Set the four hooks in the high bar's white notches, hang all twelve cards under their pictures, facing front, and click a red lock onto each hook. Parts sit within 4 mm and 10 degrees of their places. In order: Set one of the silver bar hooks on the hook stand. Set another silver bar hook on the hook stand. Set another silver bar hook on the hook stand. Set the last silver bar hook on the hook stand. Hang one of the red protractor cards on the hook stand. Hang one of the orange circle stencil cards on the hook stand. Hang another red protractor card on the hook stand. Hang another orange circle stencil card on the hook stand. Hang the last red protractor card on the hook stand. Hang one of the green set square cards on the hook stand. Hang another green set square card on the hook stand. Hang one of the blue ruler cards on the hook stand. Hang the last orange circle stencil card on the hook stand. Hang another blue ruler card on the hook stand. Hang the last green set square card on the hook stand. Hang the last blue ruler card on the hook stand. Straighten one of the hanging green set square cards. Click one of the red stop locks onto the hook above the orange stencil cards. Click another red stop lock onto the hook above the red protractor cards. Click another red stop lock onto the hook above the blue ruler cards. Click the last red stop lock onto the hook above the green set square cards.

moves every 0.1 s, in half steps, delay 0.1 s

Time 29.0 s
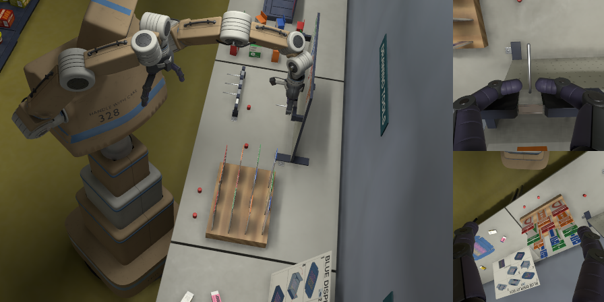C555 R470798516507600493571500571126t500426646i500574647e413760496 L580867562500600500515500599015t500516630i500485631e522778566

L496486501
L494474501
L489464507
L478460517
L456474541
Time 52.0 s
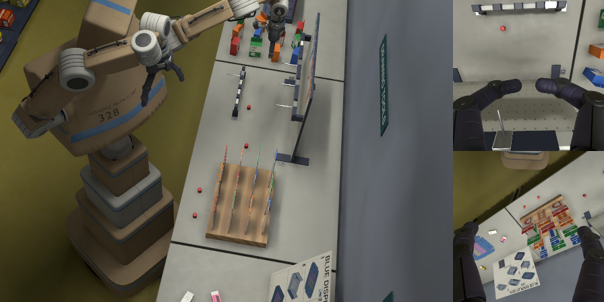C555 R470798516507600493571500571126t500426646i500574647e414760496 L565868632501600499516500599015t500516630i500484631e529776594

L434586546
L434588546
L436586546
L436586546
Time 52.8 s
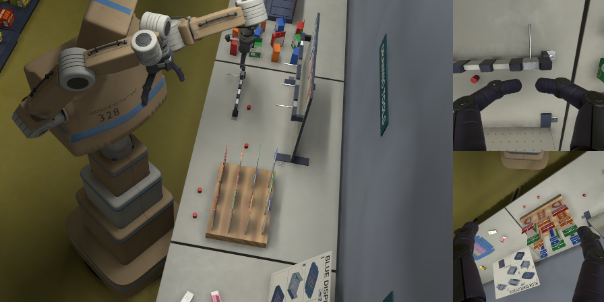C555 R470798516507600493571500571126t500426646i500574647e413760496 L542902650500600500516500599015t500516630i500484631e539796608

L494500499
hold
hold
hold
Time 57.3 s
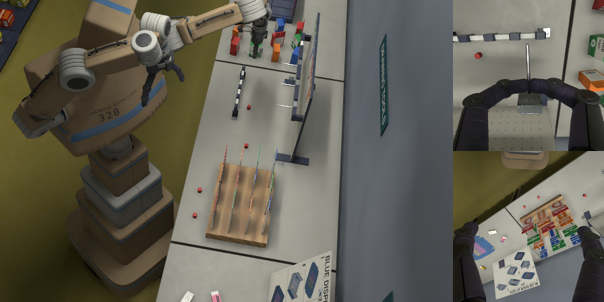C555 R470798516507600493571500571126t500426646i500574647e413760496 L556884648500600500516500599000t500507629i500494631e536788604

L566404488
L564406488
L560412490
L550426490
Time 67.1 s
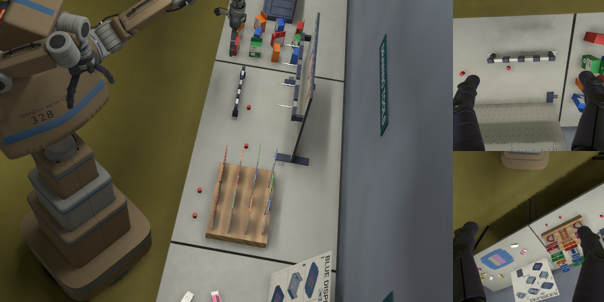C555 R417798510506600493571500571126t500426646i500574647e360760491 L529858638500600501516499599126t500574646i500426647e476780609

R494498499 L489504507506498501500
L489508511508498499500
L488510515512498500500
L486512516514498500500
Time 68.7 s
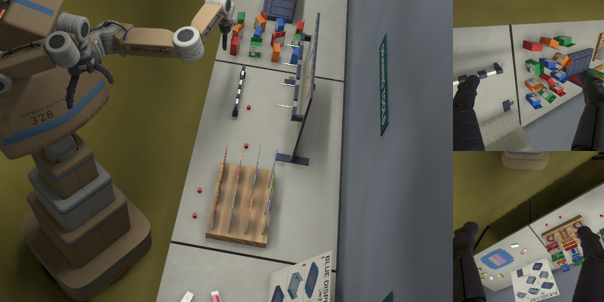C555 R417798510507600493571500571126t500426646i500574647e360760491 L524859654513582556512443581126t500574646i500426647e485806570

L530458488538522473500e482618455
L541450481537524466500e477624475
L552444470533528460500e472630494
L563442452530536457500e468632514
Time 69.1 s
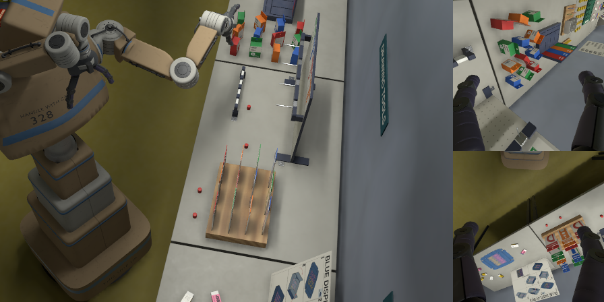C555 R417798510507600493571500571126t500426646i500574647e360760491 L531851652536560571510422561126t500574646i500426647e482829560

L568448428523544461500e466624532
L568464396519554466500e456624545
L562486361515564476500e448618556
L556506314523584493500e441614567
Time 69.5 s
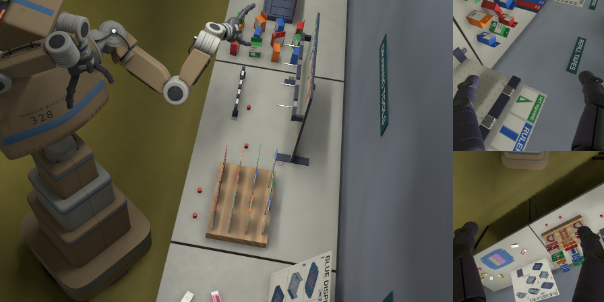C555 R417798510507600493571500571126t500426646i500574647e360760491 L546840638569534564503411545126t500574646i500426647e475855565

L544514256560610516500e442596573
L519510214615632529500e453568568
L485502228652630522500e473538553
L460498265667618506500e489516537
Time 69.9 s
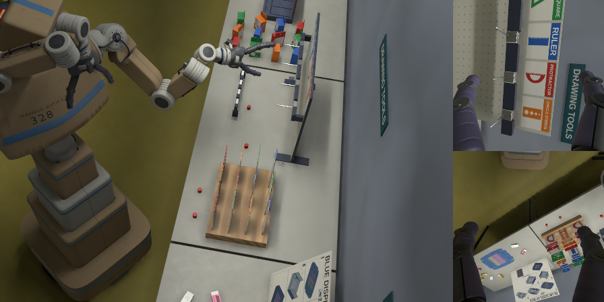C555 R417798510507600493571500571126t500426646i500574647e360760491 L556843590596526514527404493126t500574646i500426647e464873577

L445498305665608491500e498504518
L435504336656600480500
L427514361647594473500
L421526379643592470500e498500484
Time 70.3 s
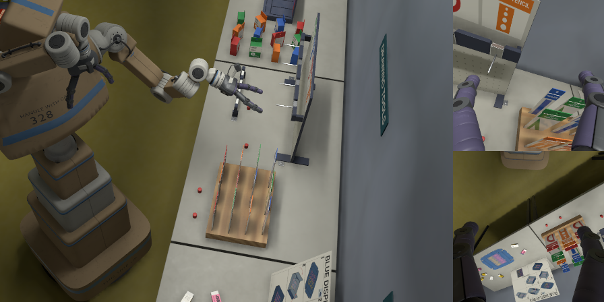C555 R417798510507600493571500571126t500426646i500574647e360760491 L548846547590535474483474405126t500574646i500426647e464875587

L422536401635590467500e502498482
L422544419629588468500e500500484
L425550438623584468500e498502488
L431552457615580469500e497502494
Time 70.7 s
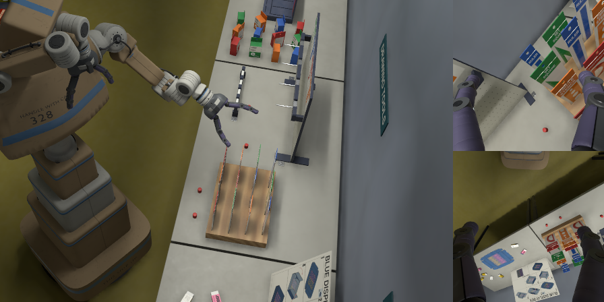C555 R417798510507600493571500571126t500426646i500574647e360760491 L532856526578551463437562453126t500574646i500426647e466874587

L435554471609578472500e497502496
L442548484600572475500
L446548493596568476500
L453544502587560479500
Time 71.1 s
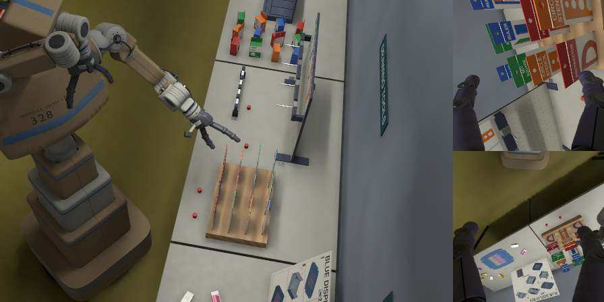C555 R417798510507600493571500571126t500426646i500574647e360760491 L519869519570564469451575544126t500574646i500426647e466874588

L461538507577554484500
L464534510568548487500
L468530510560542488500e502498502
L474524513552536489500e505496505
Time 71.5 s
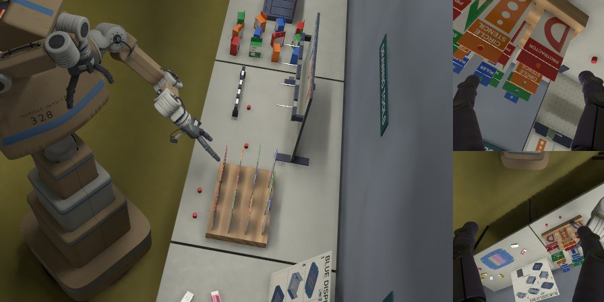C555 R417798510507600493571500571126t500426646i500574647e360760491 L510878521569570480487539591126t500574646i500426647e466874589

L480518512543530492500e504498502
L485512510535524494500
L487508508527518497500
L489504505516510498500
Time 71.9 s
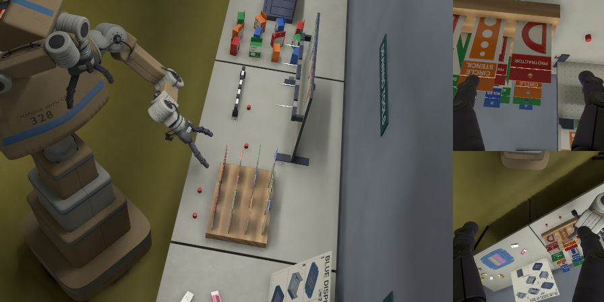C555 R417798510507600493571500571126t500426646i500574647e360760491 L507883523570570487511508599126t500574646i500426647e467873590

L494500501508504499500
hold
hold
hold
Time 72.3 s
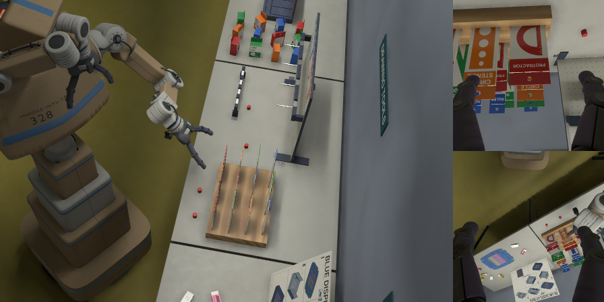C555 R417798510507600493571500571126t500426646i500574647e360760491 L506884524570571489516500599126t500574646i500426647e466873590

hold
L498498502
hold
hold
L498496500
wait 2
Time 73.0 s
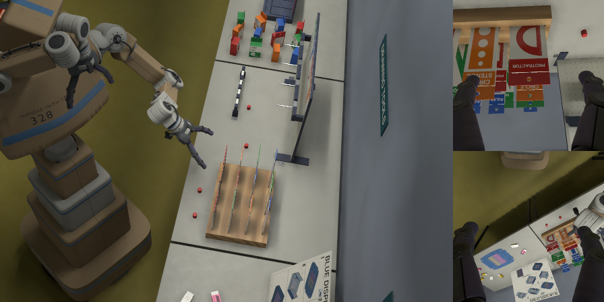C555 R417798510507600493571500571126t500426646i500574647e360760491 L506884524570571489515500599126t500574646i500426647e466873590

L498498500t500488500i500512499
L500500500t500487500
L502504500t500488500i500510499
L504508501t500492500i500511500
L504510499t500494500i500505500
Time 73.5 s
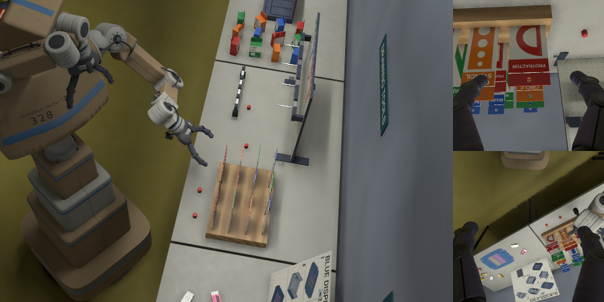C555 R417798510507600493571500571126t500426646i500574647e360760491 L507885524570571489515500599107t500562646i500438646e466873591

L504510499t500495500i500505500
L506508499500502498500t500501500i500504500
L506508499t500494501i500519500
L506510499t500499500i500502500
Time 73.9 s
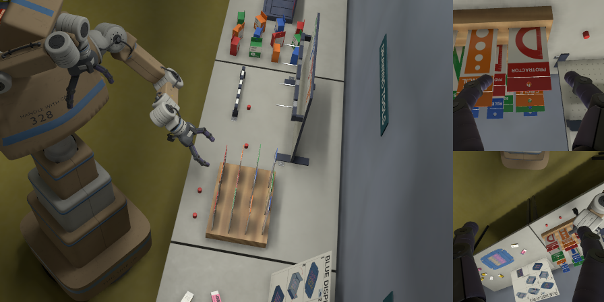C555 R417798510507600493571500571126t500426646i500574647e360760491 L508887524570571489516500599095t500556646i500444647e466874592

L506510499t500497500i500505500
L506510499t500501499i500492500
L504508499
L502506498
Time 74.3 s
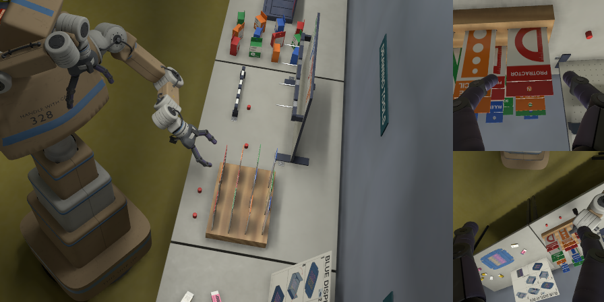C555 R417798510507600493571500571126t500426646i500574647e360760491 L510890523570571489516500599086t500554646i500451647e466873593

L500502500
hold
hold
hold
L508500497
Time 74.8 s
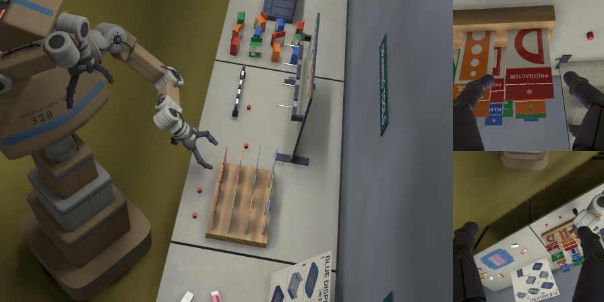C555 R417798510507600493571500571126t500426646i500574647e360760491 L511891523570571489516500599091t500554646i500447647e466874593

L523504497
L535508494
L541508493
L537506495
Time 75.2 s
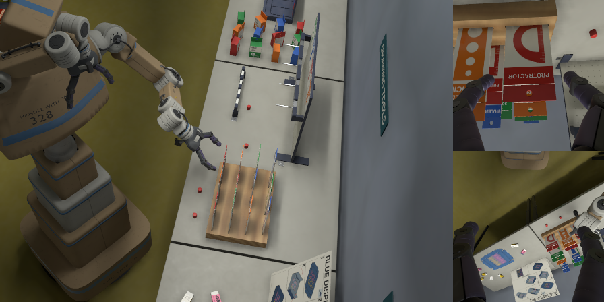C555 R417798510507600493571500571126t500426646i500574647e360760491 L515893522570571489516500599091t500554646i500447647e466874593

L525502497
hold
L500496500
hold
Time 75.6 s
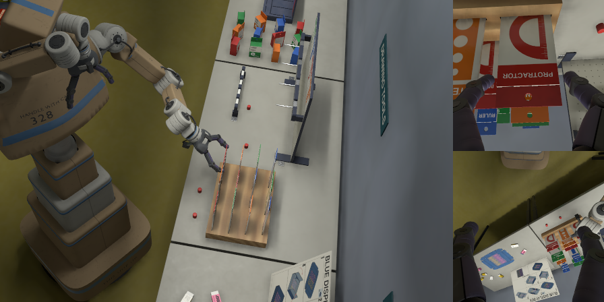C555 R417798510507600493571500571126t500426646i500574647e360760491 L522894522570571489516500599091t500554646i500447647e466873591

L498496500t500492500i500504500
hold
hold
Lt500499500i500504500
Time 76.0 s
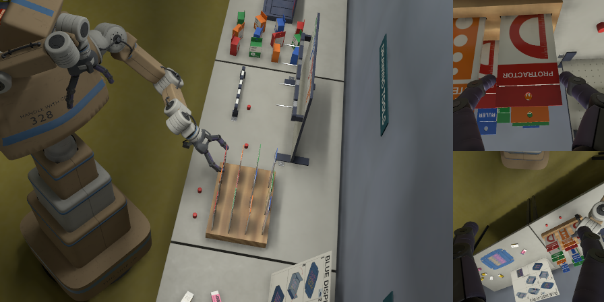C555 R417798510507600493571500571126t500426646i500574647e360760491 L522894522570571489516500599082t500548646i500449647e466873591

Li500504500
Lt500505500i500499500
Lt500499500i500504500
Lt500493500i500512500
Lt500488500i500518499
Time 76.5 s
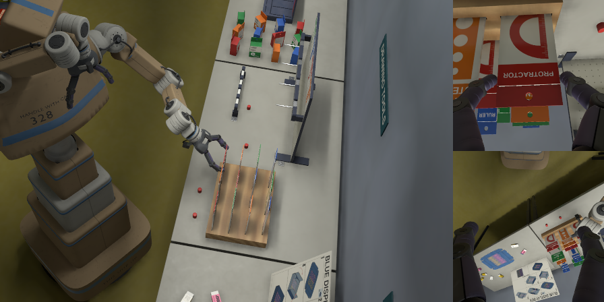C555 R417798510507600493571500571126t500426646i500574647e360760491 L522894522570571489516500599083t500550646i500451647e466873591

hold
Lt500489500i500516499
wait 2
L496488499t500489499
L496478499
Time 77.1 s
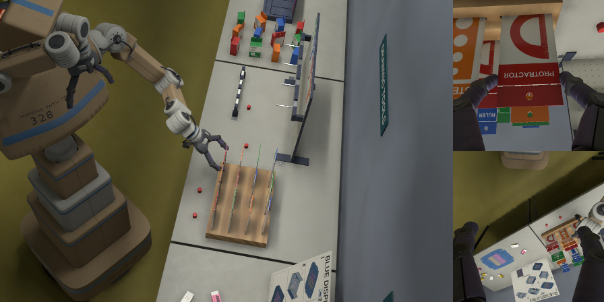C555 R417798510507600493571500571126t500426646i500574647e360760491 L522894522570571489516500599077t500548646i500454647e466873591

L496460499
L498446500
L499438504
L503436510
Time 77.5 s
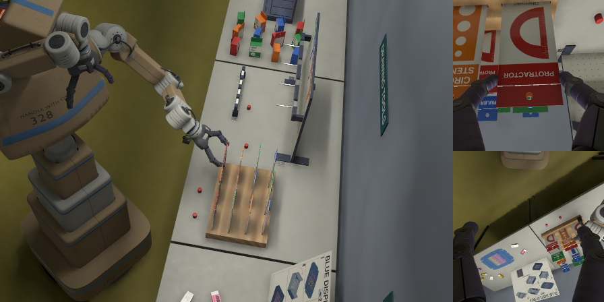C555 R417798510507600493571500571126t500426646i500574647e360760491 L522886522570571489516500599077t500547646i500454647e466873589

L515442528
L528450550
L541464574
L551470591
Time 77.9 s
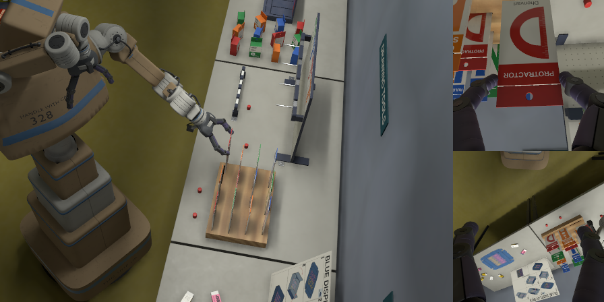C555 R417798510507600493571500571126t500426646i500574647e360760491 L526875529570571488516500599077t500547646i500454647e466874587

L556474598
L558474600
L558476598
L560482601
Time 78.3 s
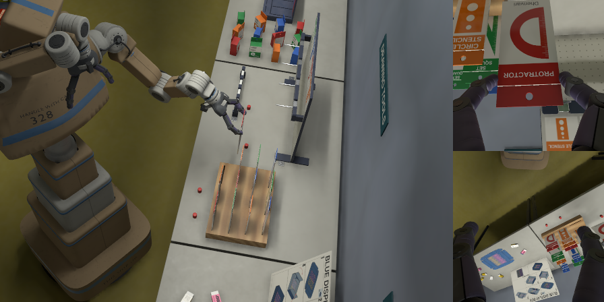C555 R417798510507600493571500571126t500426646i500574647e360760491 L538871549569571488517500599077t500547646i500454647e462877588

L560492601
L558502600
L558508600
L556514598
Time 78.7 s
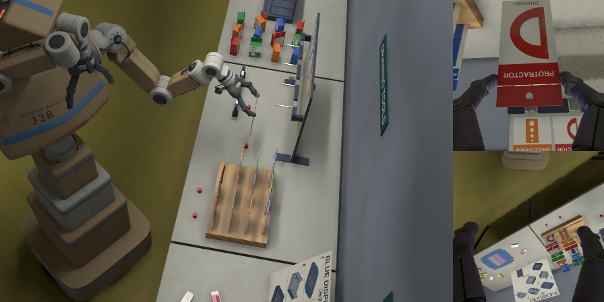C555 R417798510507600493571500571126t500426646i500574647e360760491 L551871570569571488517500599077t500547646i500454647e462877584

L552514594
L549512587
L538508565
L523504541
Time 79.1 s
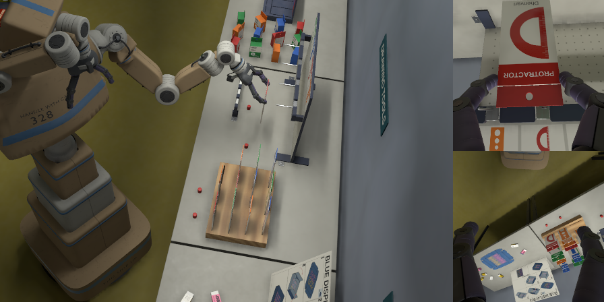C555 R417798510507600493571500571126t500426646i500574647e360760491 L561875588570571488517500599077t500547646i500454647e466873583

L510498519
L501496506500498498500
hold
hold
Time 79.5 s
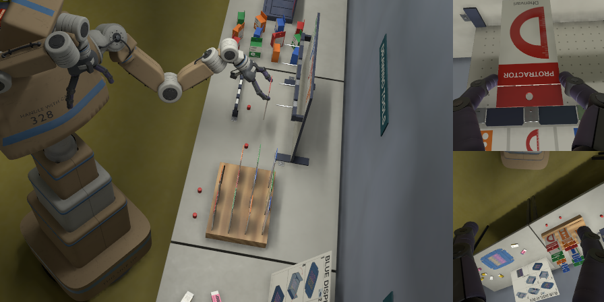C555 R417798510507600493571500571126t500426646i500574647e360760491 L564875592570570489516500599077t500547646i500454647e468871584

L502488500
L508482501
L516476498500498498500
L523476497
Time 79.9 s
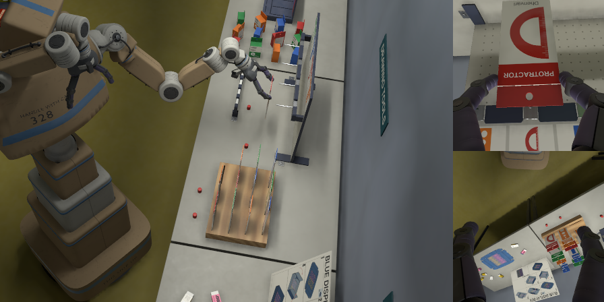C555 R417798510507600493571500571126t500426646i500574647e360760491 L565873592570570489516500599077t500547646i500454647e469870584

L529480496
L535486494
L543492492
L547494492
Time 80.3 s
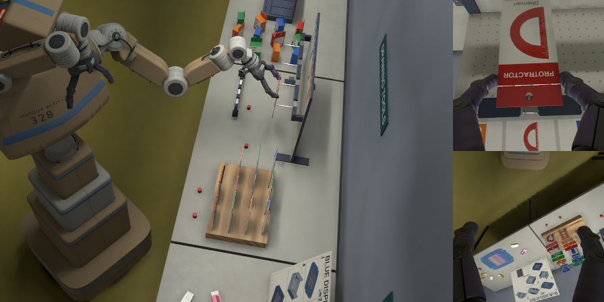C555 R417798510507600493571500571126t500426646i500574647e360760491 L573871591571570490515500599077t500547646i500454647e473866587

L549494492
L543494492
L529494494
L514494498
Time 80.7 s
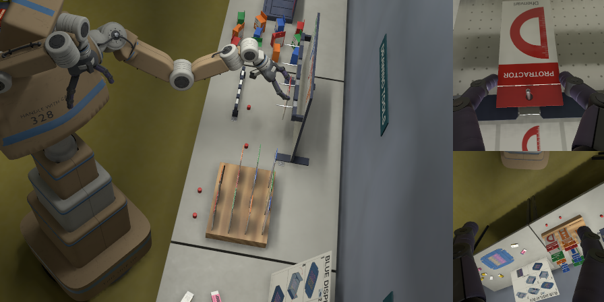C555 R417798510507600493571500571126t500426646i500574647e360760491 L583871589571570490515500599077t500547646i500454647e479858589

L504494501
hold
hold
hold
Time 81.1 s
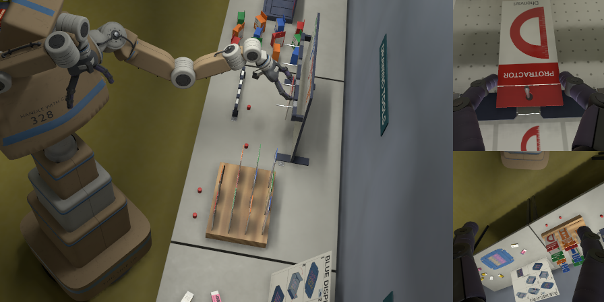C555 R417798510507600493571500571126t500426646i500574647e360760491 L585870589571570490515500599077t500547646i500454647e480856589

Lt500495500i500508500
Lt500501500i500500501
Lt500502500i500498500
Lt500504500i500496500
Lt500506500i500494499
hold
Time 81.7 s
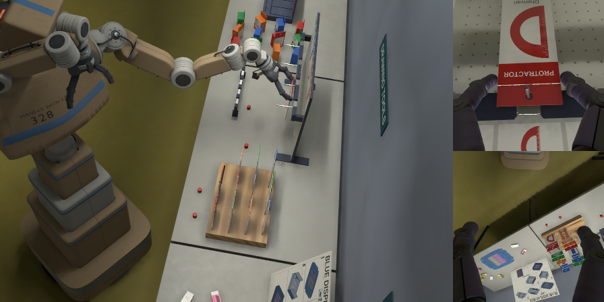C555 R417798510507600493571500571126t500426646i500574647e360760491 L585870589571570490515500599083t500551646i500451647e480856589

Lt500503500
hold
hold
hold
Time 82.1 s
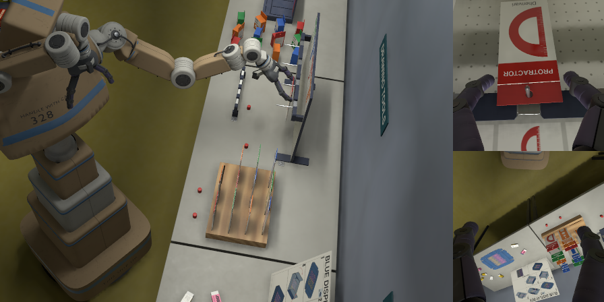C555 R417798510507600493571500571126t500426646i500574647e360760491 L585870589571570490515500599091t500554646i500447646e480856589

L488496500
L475496503
L452496498t500492500i500506500
L425496490
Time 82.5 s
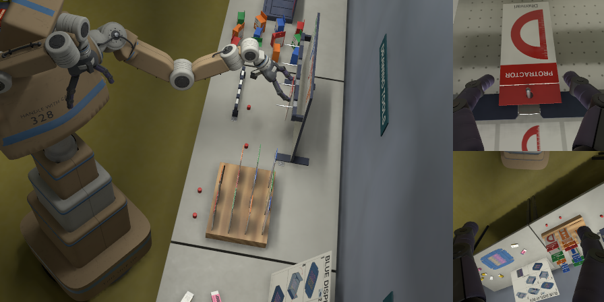C555 R417798510507600493571500571126t500426646i500574647e360760491 L582870589571570490515500599091t500554646i500447646e479858589

L405496473t500494500
L399498457t500499500i500504500
L401500439
L407502423t500504500
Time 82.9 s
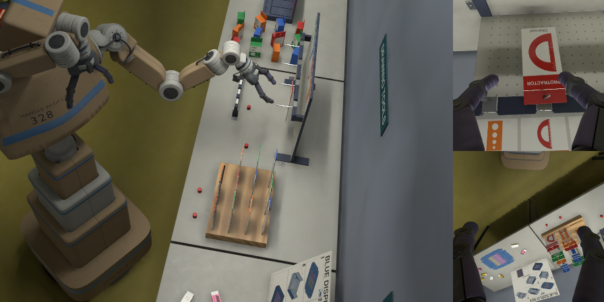C555 R417798510506600493571500571126t500426646i500574647e360760491 L563870583571569490515500599078t500548646i500453646e470870585

L416502415500502502500t500499500i500507500
L419504407t500498500i500501500e470526526
L422504405t500496500i500505500e483516536
L424506405t500498500i500498500e494506533
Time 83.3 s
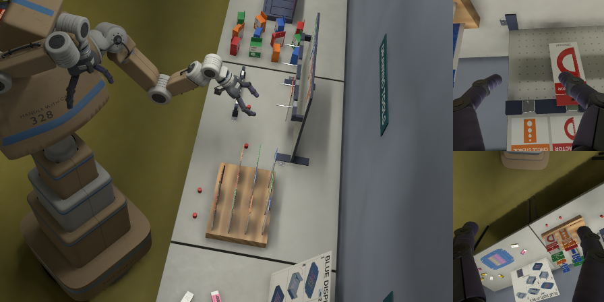C555 R417798510506600493571500571126t500426646i500574647e360760491 L547872565571570490515499599074t500547646i500457646e461878587

L424506405i500498500
L422506403
L422506405
L422506405
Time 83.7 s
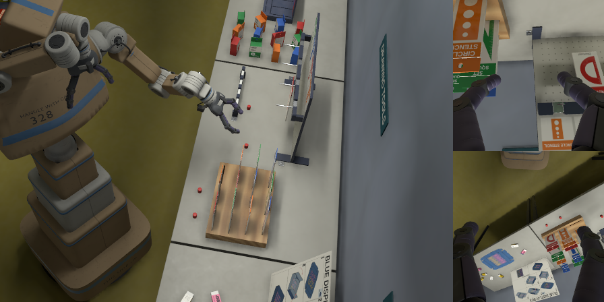C555 R417798510507600493571500571126t500426646i500574647e360760491 L532874546571570490515499599074t500546646i500455646e461878594

L424506405
L426506404
L434512401
L447522396
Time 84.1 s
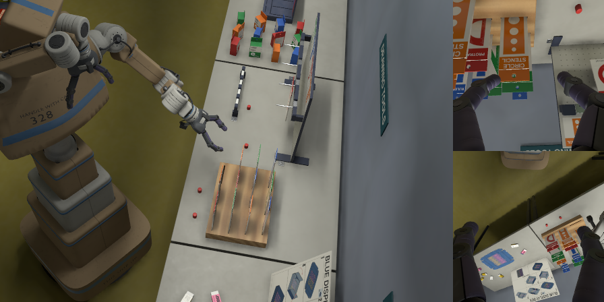C555 R417798510507600493571500571126t500426646i500574647e360760491 L517875527571570490515499599074t500546646i500455646e466873590

L462530392
L472536391498502504500
L480534407
L485524429
